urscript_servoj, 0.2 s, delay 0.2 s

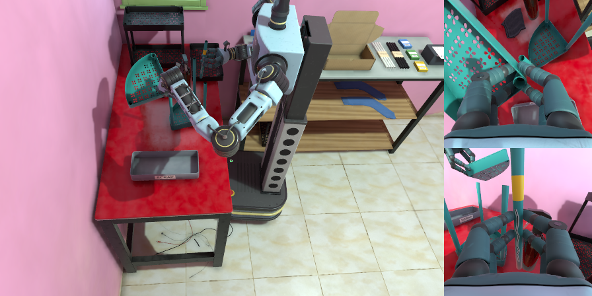R joints -55 10 16 124 135 -42 -39, 335 -229 221, 87 49 4, 48 -87 13, 8, tips 18 -11 130, 19 13 130, -19 13 130, -19 -11 130. L joints 52 53 -52 116 84 -69 38, 471 98 305, 21 -57 -80, -93 15 -35, 0, tips 20 6 130, 19 -10 130, -19 -8 131, -19 9 130. Torso joints 761. Base. Camera 269 1124 1266, -3 -61 -79, -100 -3 6
servoj([-0.9576, 0.1705, 0.2771, 2.1615, 2.3626, -0.7396, -0.6759]) # right
rq_move(237) # right
set_thumb([0.018, -0.011, 0.130]) # right
set_index([0.019, 0.013, 0.130]) # right
set_middle([-0.019, 0.013, 0.130]) # right
set_ring([-0.019, -0.011, 0.130]) # right
servoj([0.9085, 0.9289, -0.9000, 2.0246, 1.4581, -1.2063, 0.6559]) # left
rq_move(255) # left
set_thumb([0.020, 0.006, 0.130]) # left
set_index([0.019, -0.010, 0.130]) # left
set_middle([-0.019, -0.008, 0.131]) # left
set_ring([-0.019, 0.009, 0.130]) # left
set_torso([0.761])
set_base([0.000, 0.000, 0.0000])

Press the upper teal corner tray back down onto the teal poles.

servoj([-0.9594, 0.1681, 0.2772, 2.1634, 2.3623, -0.7379, -0.6767]) # right
rq_move(255) # right
set_thumb([0.018, 0.016, 0.113]) # right
set_index([0.020, -0.029, 0.095]) # right
set_middle([-0.018, -0.028, 0.098]) # right
set_ring([-0.018, 0.029, 0.096]) # right
servoj([1.0529, 0.7519, -1.0127, 2.2365, 1.3330, -1.4713, 1.0390]) # left
set_thumb([0.018, -0.021, 0.111]) # left
set_index([0.020, 0.031, 0.095]) # left
set_middle([-0.018, 0.032, 0.095]) # left
set_ring([-0.018, -0.030, 0.097]) # left
set_base([0.000, 0.000, 0.0001])
